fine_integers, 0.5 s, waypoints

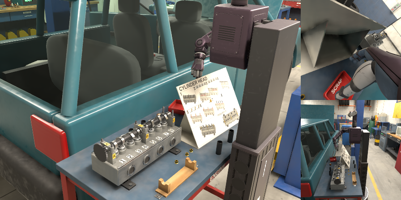R 341 -263 985, 2 0 -100, -43 90 0, 78, tips 12 -6 104, 20 84 105, 5 85 105, -8 34 55, -18 33 50. Base. Camera -438 1101 1559, 58 -70 -41, -77 -64 2
34072,-26271,98506,-6960,30452,9,7788,1219,-612,10439,2010,8398,10500,548,8473,10544,-813,3365,5511,-1798,3254,5006,0,0,0

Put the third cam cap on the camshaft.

34097,-26330,92738,-6958,30447,-8,7771,1227,-599,10443,2016,8403,10498,553,8454,10545,-817,3356,5511,-1779,3256,5012,-2,-16,-3
